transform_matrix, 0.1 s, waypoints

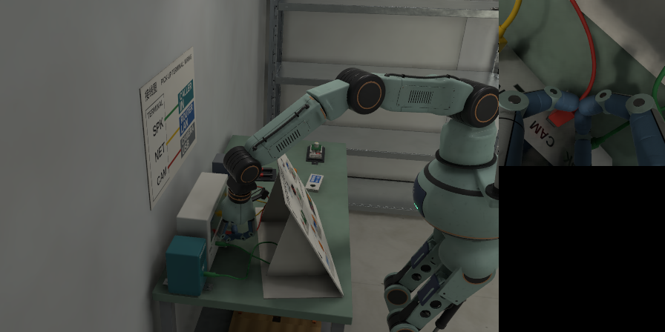R 594 298 34, 11 -19 -97, -32 92 -22, 2, tips 0 -12 133, 3 3 132, -8 6 132. Base. Camera 376 1386 797, 15 -89 -44, -99 -17 1
matrix: -0.940 -0.322 0.111 0.594 -0.338 0.921 -0.193 0.298 -0.040 -0.219 -0.975 0.034; gripper: 0.002; thumb: 0.000 -0.012 0.133; index: 0.003 0.003 0.132; middle: -0.008 0.006 0.132
base: 0.000 0.000 0.000

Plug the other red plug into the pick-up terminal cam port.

matrix: -0.900 -0.415 0.133 0.607 -0.434 0.880 -0.193 0.298 -0.037 -0.231 -0.972 0.036; gripper: 0.000; thumb: 0.000 -0.005 0.128; index: -0.004 -0.002 0.127; middle: 0.000 0.000 0.126
